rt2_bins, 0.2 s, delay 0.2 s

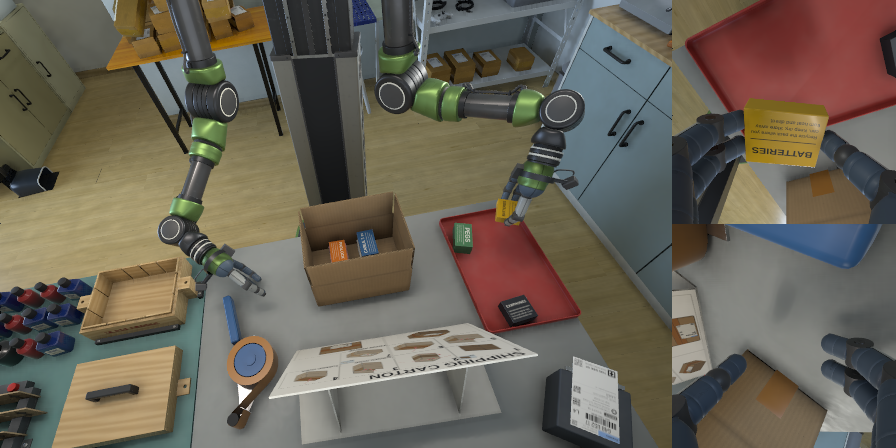R 488 -117 839, 12 63 -77, -63 -55 -55, 60, tips 0 -40 146, 12 38 147, -12 38 146. L 311 502 953, -3 -13 -99, 98 -22 0, 55, tips 0 36 145, 12 -36 147, -12 -36 147. Base. Camera 861 217 1611, -59 -15 -79, -11 99 -11

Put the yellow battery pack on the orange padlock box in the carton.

0 128 128 128 128 128 128 132 128 128 128 128 128 128 128 128 128 132 93 140 128 129 100 174 128 128 128 128 128 128 128 128 128 128 128 128
